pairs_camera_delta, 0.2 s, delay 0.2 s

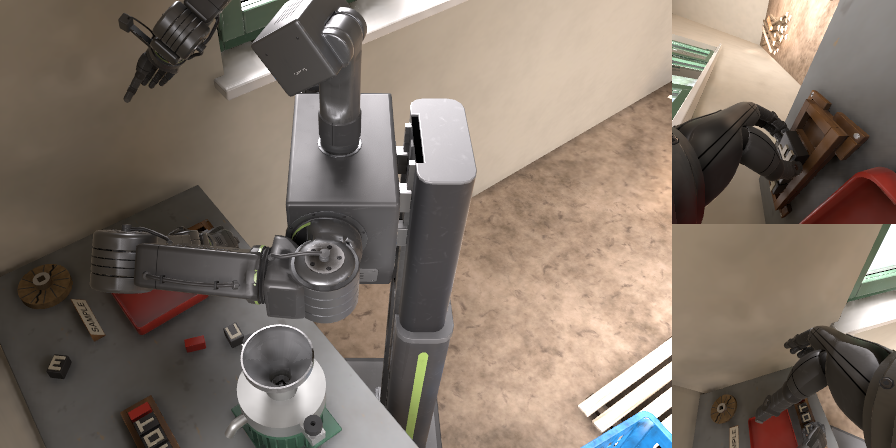R -368 -251 1189, -62 67 41, -2 -54 84, 81, tips 13 -10 103, 18 89 104, 3 90 105, -11 90 102, -24 88 86. L -263 71 1466, -29 30 91, -81 44 -40, 35, tips 12 -14 104, 20 -61 105, 5 -61 106, -9 -36 47, -18 -35 43. Base. Camera 1170, 0 -67 -74

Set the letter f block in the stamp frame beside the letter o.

R: position x=+0 y=+0 z=+0 | L: position x=+0 y=-2 z=-2 rotation rx=+0.0 ry=+0.0 rz=+0.1 grip=+4 thumb thumb_x=+0 thumb_y=+3 thumb_z=+0 index index_x=+0 index_y=-3 index_z=+0 middle middle_x=+0 middle_y=-3 middle_z=+0 ring ring_x=+0 ring_y=+1 ring_z=+0 little little_x=+0 little_y=+0 little_z=+0 | base forward=+0 left=+0 turn_left=+0.0
